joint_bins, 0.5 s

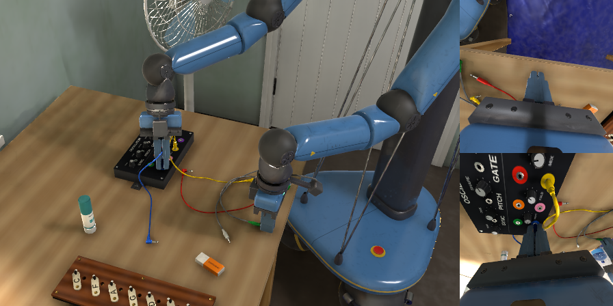R joints -6 49 38 19 -74 -59, 729 -72 50, 18 34 -92, -88 47 0, 7. L joints -3 28 72 0 -100 -49, 602 191 12, 0 0 -100, 79 62 0, 2. Torso joints 578. Camera 1107 792 867, -42 -64 -64, -85 53 3

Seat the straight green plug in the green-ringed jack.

128 129 126 128 129 128 58 128 128 128 128 128 128 0 128
